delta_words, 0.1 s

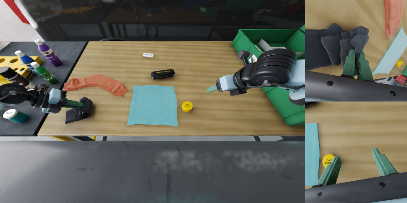R 288 378 304, -7 91 42, 98 -1 17, 65. L -357 464 267, 57 78 25, 74 -62 26, 7. Base. Head 0 58. Camera 518, 0 85 53, 100 0 0

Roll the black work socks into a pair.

R right 0 L left 15 down 11 near 7 tipaway 2 ccw 4 tipright 5 open 1
